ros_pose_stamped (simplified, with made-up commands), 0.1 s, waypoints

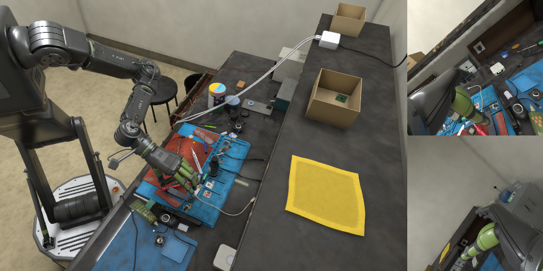R 533 -107 1246, 11 99 0, 99 -11 0, 96, tips 15 -12 123, 21 106 124, 4 106 125, -13 107 122, -28 104 102. L 387 465 892, 30 24 -92, -65 -65 -39, 96, tips 15 12 123, 21 -106 124, 4 -106 125, -13 -107 122, -28 -101 104. Camera 783 390 1578, -62 25 -74, 34 94 3
right_pose: {position: {x: 0.5334, y: -0.1073, z: 1.2463}, orientation: {x: -0.525, y: -0.471, z: -0.526, w: 0.474}}
right_gripper: {position: 0.0960}
right_thumb: {thumb_x: 0.0149, thumb_y: -0.0120, thumb_z: 0.1231}
right_index: {index_x: 0.0211, index_y: 0.1056, index_z: 0.1242}
right_middle: {middle_x: 0.0039, middle_y: 0.1063, middle_z: 0.1253}
right_ring: {ring_x: -0.0125, ring_y: 0.1067, ring_z: 0.1216}
right_little: {little_x: -0.0281, little_y: 0.1043, little_z: 0.1022}
left_pose: {position: {x: 0.3871, y: 0.4653, z: 0.8925}, orientation: {x: -0.903, y: 0.381, z: -0.095, w: 0.173}}
left_gripper: {position: 0.0960}
left_thumb: {thumb_x: 0.0154, thumb_y: 0.0125, thumb_z: 0.1227}
left_index: {index_x: 0.0213, index_y: -0.1057, index_z: 0.1242}
left_middle: {middle_x: 0.0041, middle_y: -0.1062, middle_z: 0.1253}
left_ring: {ring_x: -0.0128, ring_y: -0.1067, ring_z: 0.1216}
left_little: {little_x: -0.0278, little_y: -0.1013, little_z: 0.1039}

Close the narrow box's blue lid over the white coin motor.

finished: true
